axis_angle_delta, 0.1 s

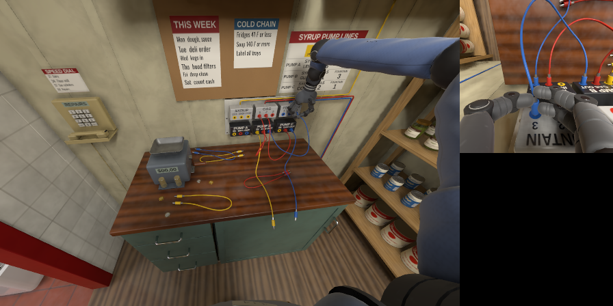R 944 -548 1151, 17 -2 -99, 9 100 0, 1, tips 0 -15 158, 15 3 160, -15 13 161. Base. Camera 140 -19 1602, 75 -10 -65, -13 -99 0

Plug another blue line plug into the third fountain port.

position: 0.8 0.0 0.1; rotation: -0.42 -0.91 0.01 0.1; gripper: 0.0; thumb: 0.0 1.8 -1.2; index: 0.0 -1.4 -1.0; middle: 0.0 -1.7 -0.9
base: 0.0 0.0 0.0
